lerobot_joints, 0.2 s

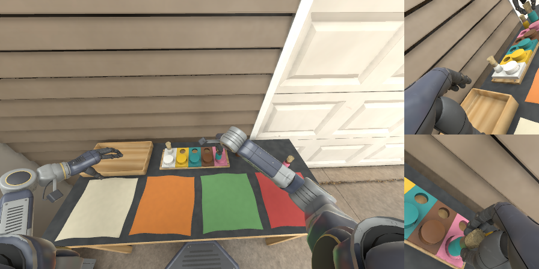R joints 34 49 -74 101 21 -86 50, 524 -104 132, 0 0 -100, 100 -1 0, 19, tips 15 29 124, 23 62 125, 6 62 125, -10 43 56, -22 42 51. L joints 96 43 -66 88 96 -77 -66, 442 386 153, 32 -27 -91, -69 58 -42, 96, tips 15 12 123, 21 -106 124, 4 -106 125, -13 -107 122, -28 -104 102. Torso joints 610. Base. Camera 114 -2 673, 70 -3 -72, -4 -100 0
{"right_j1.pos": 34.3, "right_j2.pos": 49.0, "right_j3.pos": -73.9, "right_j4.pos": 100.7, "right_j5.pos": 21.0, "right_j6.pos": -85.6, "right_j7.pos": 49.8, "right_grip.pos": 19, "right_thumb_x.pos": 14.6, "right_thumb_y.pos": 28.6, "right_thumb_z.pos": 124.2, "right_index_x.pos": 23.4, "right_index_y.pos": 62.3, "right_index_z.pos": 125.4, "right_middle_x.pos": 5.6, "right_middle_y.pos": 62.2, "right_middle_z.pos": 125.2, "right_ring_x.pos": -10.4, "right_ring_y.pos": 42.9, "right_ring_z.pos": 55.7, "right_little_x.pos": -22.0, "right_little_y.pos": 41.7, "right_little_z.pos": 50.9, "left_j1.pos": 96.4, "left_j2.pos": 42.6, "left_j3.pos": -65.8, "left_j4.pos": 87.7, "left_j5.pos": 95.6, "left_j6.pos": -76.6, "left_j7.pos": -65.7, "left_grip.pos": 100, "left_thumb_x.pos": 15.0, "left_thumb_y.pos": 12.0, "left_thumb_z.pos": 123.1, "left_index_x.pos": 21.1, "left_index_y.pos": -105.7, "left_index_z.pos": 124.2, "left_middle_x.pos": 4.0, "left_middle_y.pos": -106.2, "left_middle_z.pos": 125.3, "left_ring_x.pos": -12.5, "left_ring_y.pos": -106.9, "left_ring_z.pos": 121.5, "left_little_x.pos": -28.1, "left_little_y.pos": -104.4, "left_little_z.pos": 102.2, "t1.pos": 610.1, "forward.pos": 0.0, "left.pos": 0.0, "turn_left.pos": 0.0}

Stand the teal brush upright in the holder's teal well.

{"right_j1.pos": 25.0, "right_j2.pos": 52.4, "right_j3.pos": -70.7, "right_j4.pos": 92.4, "right_j5.pos": 22.5, "right_j6.pos": -83.1, "right_j7.pos": 50.2, "right_grip.pos": 4, "right_thumb_x.pos": 16.0, "right_thumb_y.pos": 42.8, "right_thumb_z.pos": 119.7, "right_index_x.pos": 22.0, "right_index_y.pos": 54.6, "right_index_z.pos": 122.5, "right_middle_x.pos": 5.5, "right_middle_y.pos": 55.2, "right_middle_z.pos": 122.6, "right_ring_x.pos": -10.7, "right_ring_y.pos": 43.3, "right_ring_z.pos": 55.2, "right_little_x.pos": -21.7, "right_little_y.pos": 41.9, "right_little_z.pos": 51.1, "left_j1.pos": 96.4, "left_j2.pos": 42.6, "left_j3.pos": -65.8, "left_j4.pos": 87.7, "left_j5.pos": 95.6, "left_j6.pos": -76.6, "left_j7.pos": -65.8, "left_grip.pos": 100, "left_thumb_x.pos": 15.0, "left_thumb_y.pos": 12.0, "left_thumb_z.pos": 123.1, "left_index_x.pos": 21.1, "left_index_y.pos": -105.7, "left_index_z.pos": 124.2, "left_middle_x.pos": 4.0, "left_middle_y.pos": -106.2, "left_middle_z.pos": 125.3, "left_ring_x.pos": -12.5, "left_ring_y.pos": -106.9, "left_ring_z.pos": 121.5, "left_little_x.pos": -28.1, "left_little_y.pos": -104.4, "left_little_z.pos": 102.2, "t1.pos": 610.5, "forward.pos": -0.2, "left.pos": 0.1, "turn_left.pos": 0.0}
